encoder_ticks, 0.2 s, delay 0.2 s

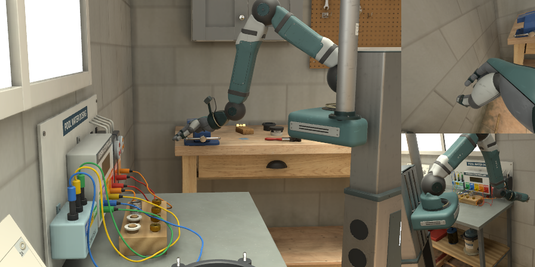R joints -30 44 125 -50 78, 543 319 151, 26 83 -50, 92 -38 -14, 16, tips 15 25 125, 15 68 126, 6 43 74. Torso joints 757. Base. Camera -852 1364 463, 76 -63 -17, -64 -77 0
1709,2551,3465,1480,2934,16,15,25,125,15,68,126,6,43,74,757,0,0,2048

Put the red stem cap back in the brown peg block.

1593,2545,3449,1521,2939,16,15,25,125,16,68,126,6,43,75,758,0,0,2048
